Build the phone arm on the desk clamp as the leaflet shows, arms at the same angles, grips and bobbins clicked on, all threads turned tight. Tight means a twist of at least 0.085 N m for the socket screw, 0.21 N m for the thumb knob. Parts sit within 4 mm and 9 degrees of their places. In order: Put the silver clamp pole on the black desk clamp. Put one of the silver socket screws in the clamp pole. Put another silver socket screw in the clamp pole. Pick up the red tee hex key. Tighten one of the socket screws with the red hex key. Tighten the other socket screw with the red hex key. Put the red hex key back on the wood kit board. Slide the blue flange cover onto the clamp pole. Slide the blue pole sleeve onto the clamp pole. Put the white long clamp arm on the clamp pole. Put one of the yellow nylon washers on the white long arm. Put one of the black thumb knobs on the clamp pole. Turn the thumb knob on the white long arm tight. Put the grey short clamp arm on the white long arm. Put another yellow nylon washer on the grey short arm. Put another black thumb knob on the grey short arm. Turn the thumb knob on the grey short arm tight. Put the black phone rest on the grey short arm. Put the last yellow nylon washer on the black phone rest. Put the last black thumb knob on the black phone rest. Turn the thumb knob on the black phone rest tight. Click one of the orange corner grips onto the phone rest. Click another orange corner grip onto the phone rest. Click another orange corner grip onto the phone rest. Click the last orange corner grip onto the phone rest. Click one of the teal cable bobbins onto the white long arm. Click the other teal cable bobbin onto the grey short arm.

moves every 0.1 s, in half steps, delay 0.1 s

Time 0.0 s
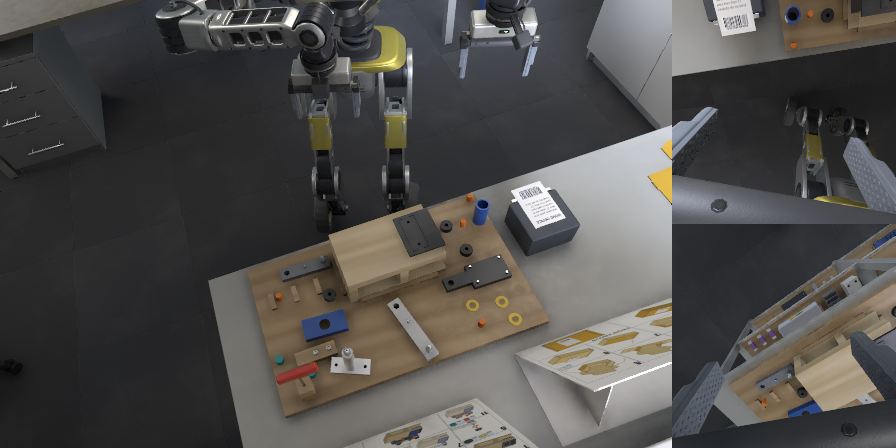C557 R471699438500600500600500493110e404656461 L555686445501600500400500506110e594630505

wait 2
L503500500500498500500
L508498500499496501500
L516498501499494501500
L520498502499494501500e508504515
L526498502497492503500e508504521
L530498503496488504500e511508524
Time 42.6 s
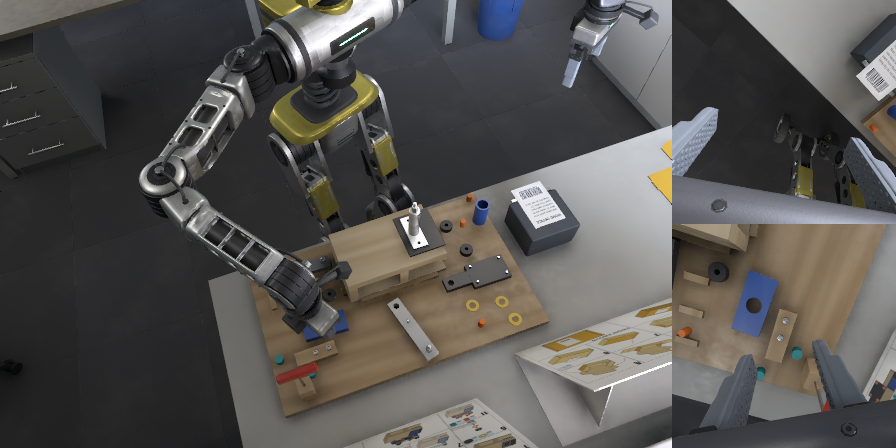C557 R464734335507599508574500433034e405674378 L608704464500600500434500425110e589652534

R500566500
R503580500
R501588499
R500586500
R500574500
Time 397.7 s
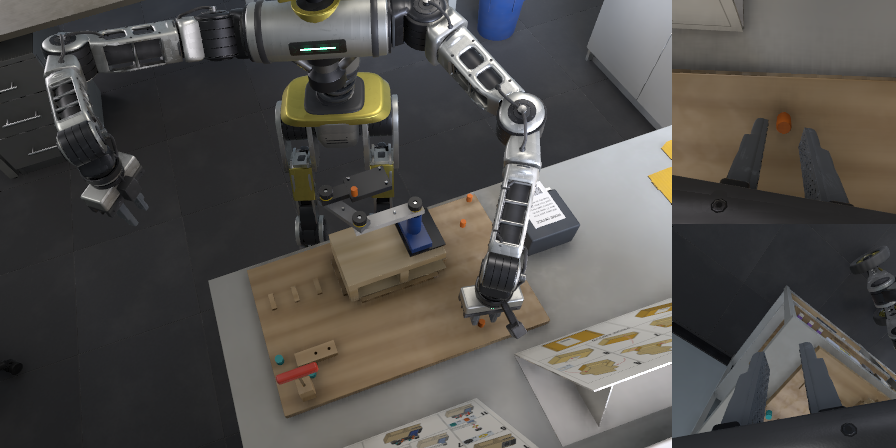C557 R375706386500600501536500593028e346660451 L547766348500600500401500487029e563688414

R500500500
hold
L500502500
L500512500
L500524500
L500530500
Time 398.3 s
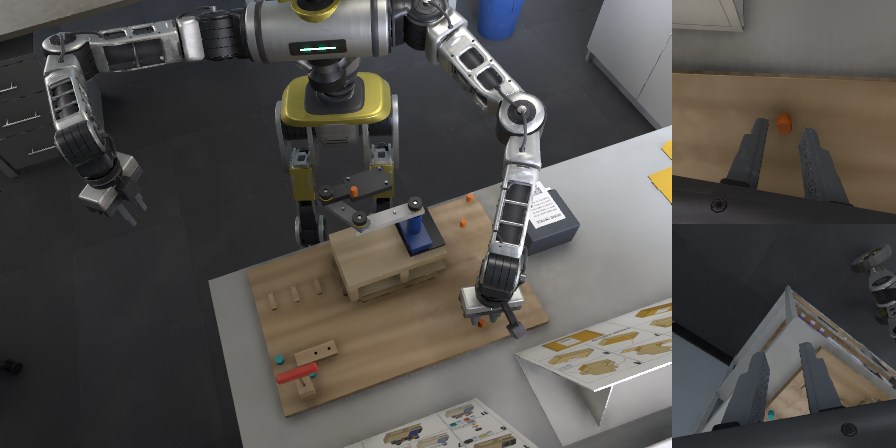C557 R374706386500600500537500593028e346660452 L547767348500600500401500487029e563688414

L500526500500498500500
L500516500e491502495
hold
hold
hold
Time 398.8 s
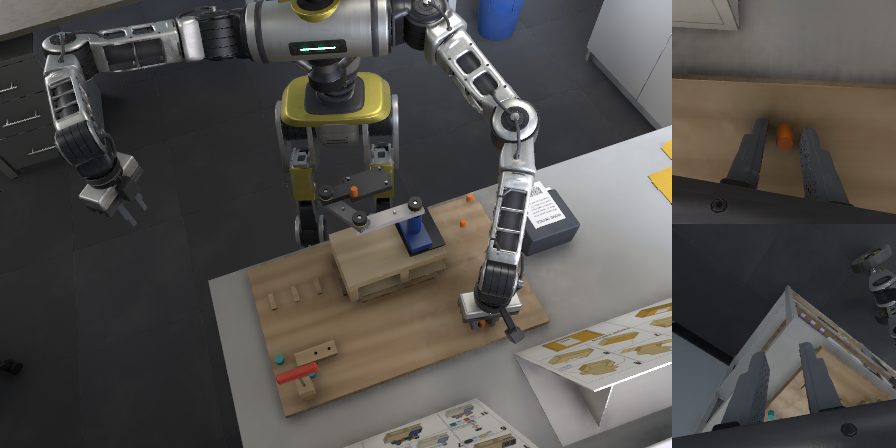C557 R374706386500600500537500593028e346660452 L547773348500600500401500486029e561690413

L500502500500500500471
hold
hold
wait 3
L500488500
L500470500
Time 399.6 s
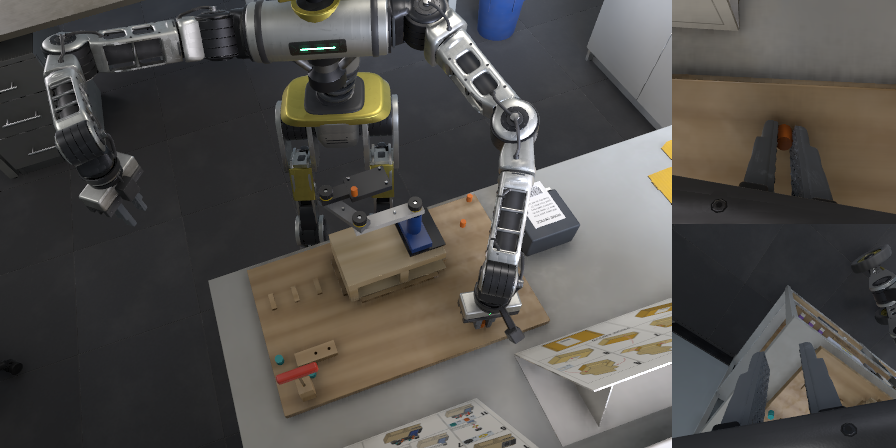C557 R374706386500600500537500593028e346660452 L547773348500600500401500486013e561691413

L500446500
L500426500
L499408501500502500500
L496400504501504501500
L485408516501510501500e521450509
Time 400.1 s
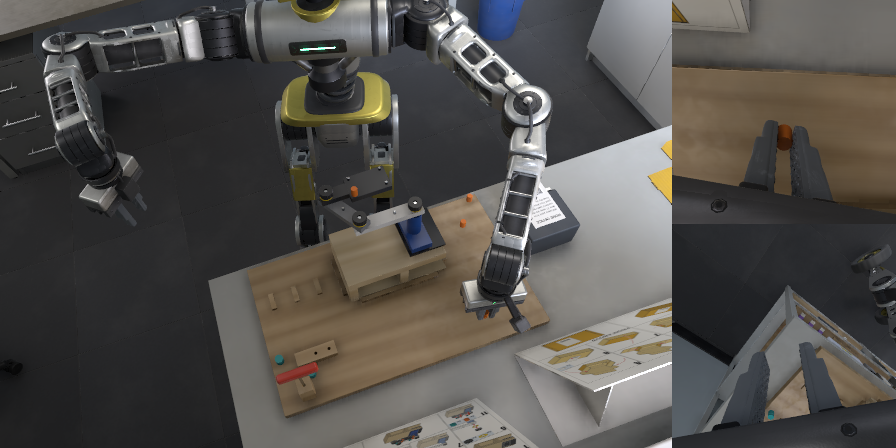C557 R374706386500600500537500593028e346660452 L547759348500600500401500487013e566683415

Re500494503 L470422529501518499500
L452436545501528499500
L437448558501538501500
L430458566501542501500
L427460566500544500500
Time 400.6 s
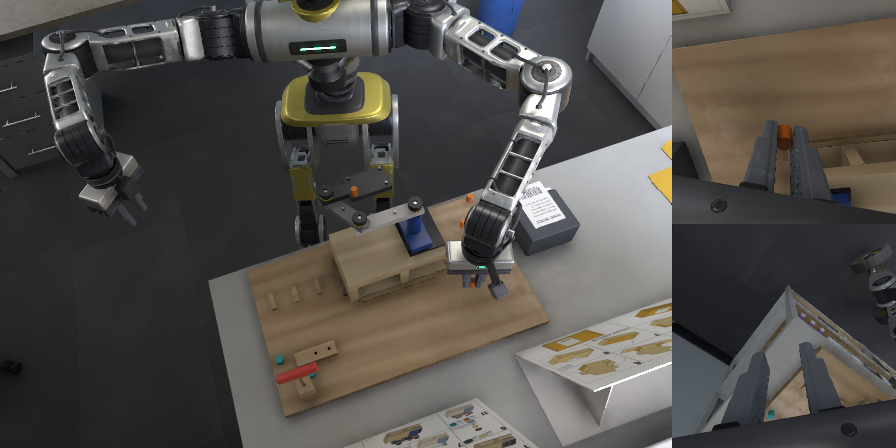C557 R374706386500600500537500593028e346659452 L539738355500600500400500504013e572672419

L426460567500544500500
L424460569501544501500
L424460569503546500500
L426460567503546500500
L424460569501544501500e483476489
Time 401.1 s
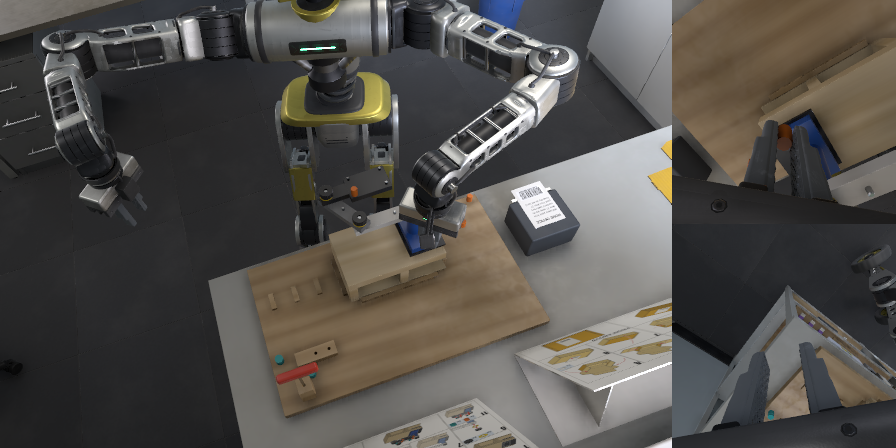C557 R374706386500600500537500593028e346659452 L517725376500600499412501548013e573667421

L426460567500544500500e476472485
L426460567500544500500e467474480
L426460567501544501500e463474478
L427460569501544501500
L428462567501544501500
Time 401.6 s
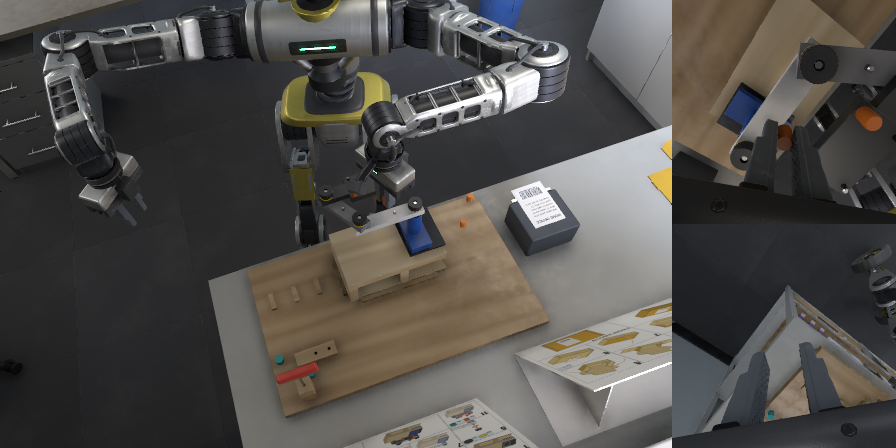C557 R374706386500600500537500593028e346659452 L497714394500600499439501579013e566660416

L435470560500538500500
L446482548501532499500
L463494534503522500500
L479502519501512501500
L492504509
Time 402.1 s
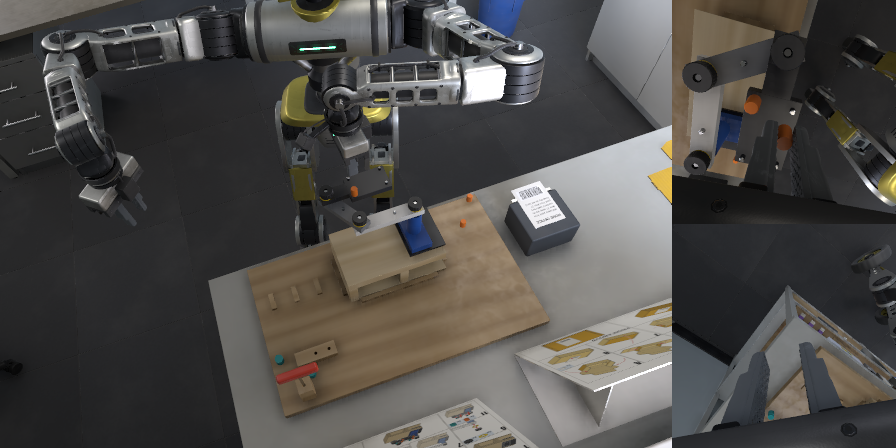C557 R374706386500600500537500593028e346659452 L482708408501600500467500595013e553655411

L499502501500502500500
hold
hold
L499506499
L497512497499500501500
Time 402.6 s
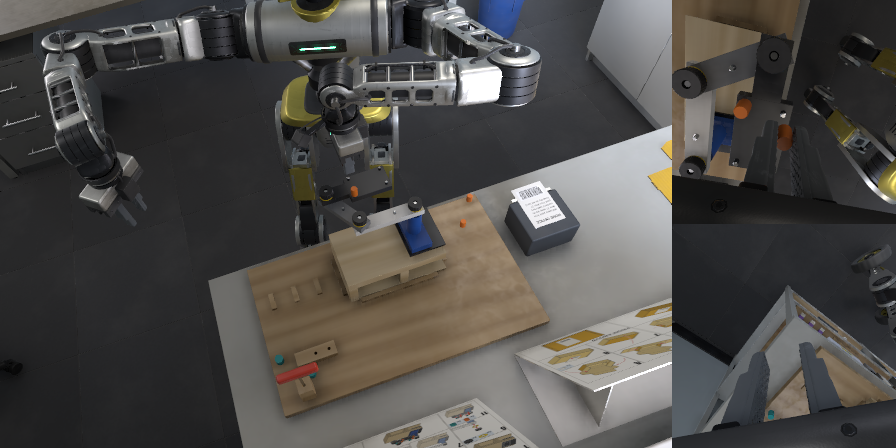C557 R374706386500600500537500593028e346659452 L481708409500600500470500595013e552656410

L497522497
L499530499
L499530499
L500524500
L500520500
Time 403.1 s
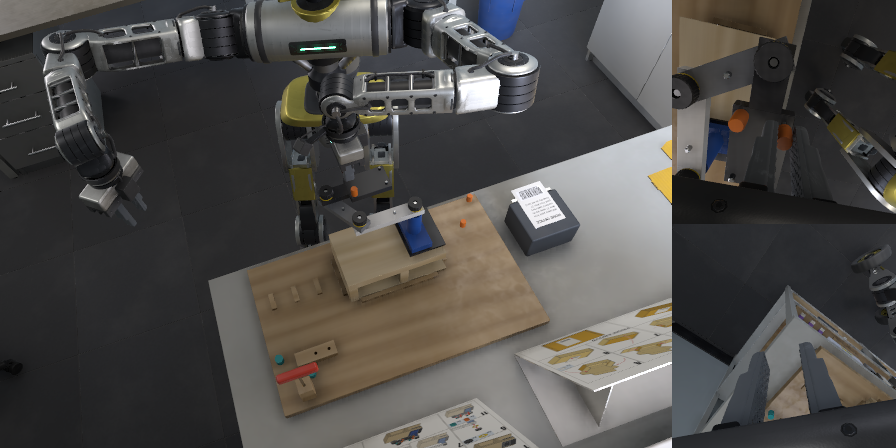C557 R374706386500600500537500593028e346659452 L480714409500600500470500595013e552659409

L500520500
L500518500e500502500
L501518499
L501518499
L501516499
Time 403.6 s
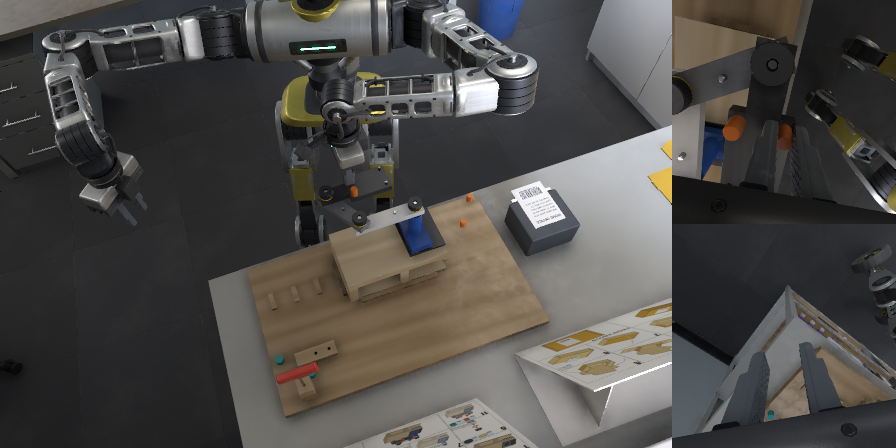C557 R374706386500600500537500593028e346660452 L480717409499600499470501595013e552659409

L501512499
L501504499
L501498499
L500494500
L500494500
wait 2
L500494500500500500515
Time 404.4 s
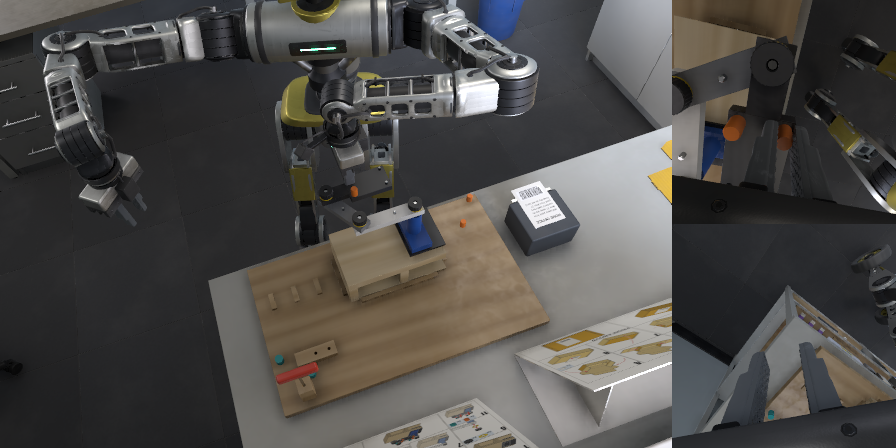C557 R374706386500600500537500593028e346660452 L480717409500600500470500595013e552659409

hold
hold
hold
L500486500
L500458500
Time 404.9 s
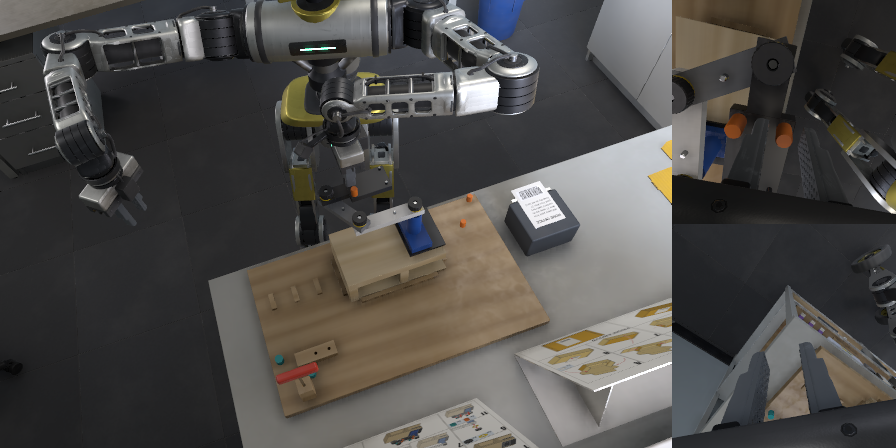C557 R374706386500600500537500593028e346659452 L480716409500600500470500595028e552659409

L500452500
L500474500
hold
hold
hold
B500500503
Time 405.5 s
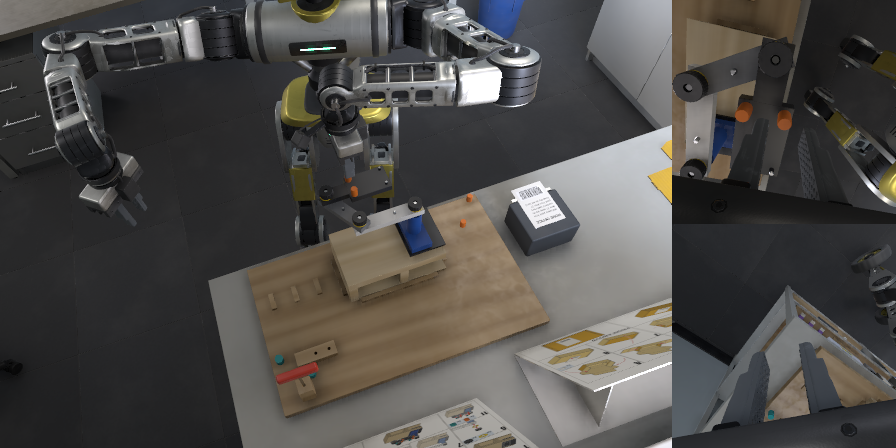C557 R374706386500600500537500593028e346660452 L480708409500600500470500595028e552656410

B500500513
B500500528
R503500497 L503500500 B500500542
B500500554
B500500563
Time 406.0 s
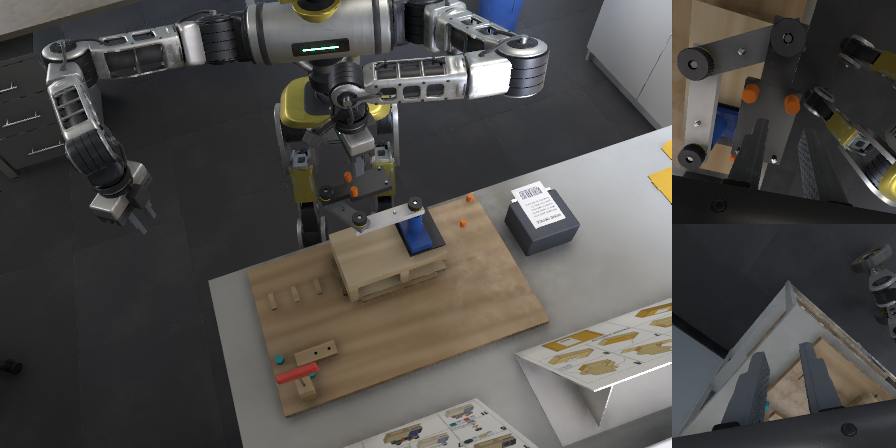C557 R382706379500600500530500595028e350659443 L486708410500600500463500593028e558656417

L501500501 B500500569
B500500572
R503500500 B500500573
B500500570
R500500500 B500500563
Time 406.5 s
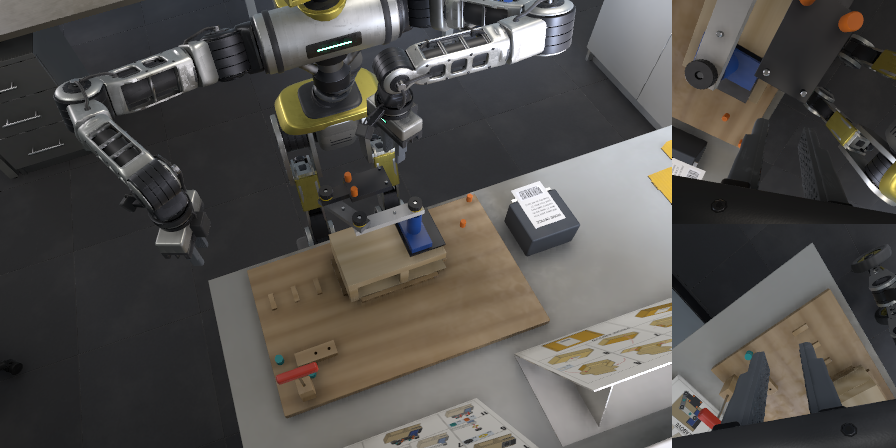C557 R414706360500600500505500600028e366659413 L507708417500600500440500580028e574656442

B500500554
R497500500 B500500543
L499500499 B500500530
R497500500 B500500515
R496500502
